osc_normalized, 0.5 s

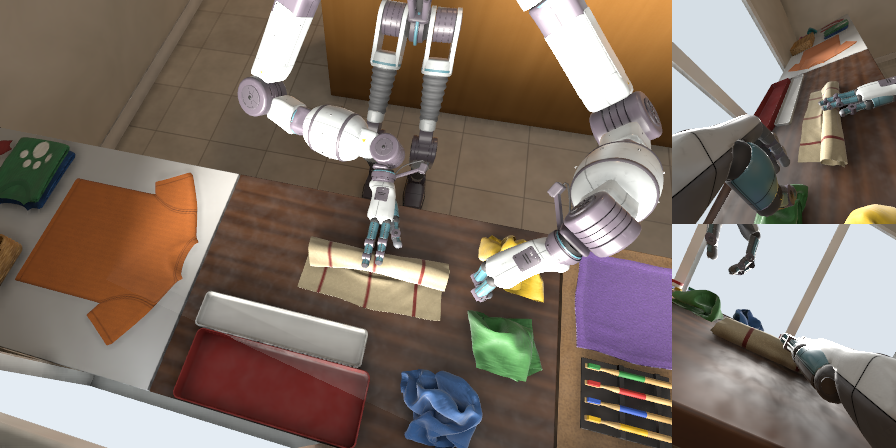R 636 54 749, 53 11 -84, 85 -6 52, 35, tips 73 128 92, 37 178 119, 6 190 125. L 751 312 943, 0 1 -100, -58 81 1, 30, tips 22 -33 153, 30 -84 155, 6 -83 155. Base. Camera 1101 118 1812, -42 -17 -89, -26 96 -7

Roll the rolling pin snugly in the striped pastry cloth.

[0.152, -0.003, 0.001, 0.000, 0.000, 0.000, 0.41, 0.021, -0.008, 0.000, 0.000, 0.000, 0.000, 0.000, 0.000, 0.000, 0.000, 0.000, 0.000, 0.000, 0.000, 0.000, 0.49, 0.000, 0.000, 0.000, 0.000, 0.000, 0.000, 0.000, 0.000, 0.000, 0.000, 0.000, 0.000]
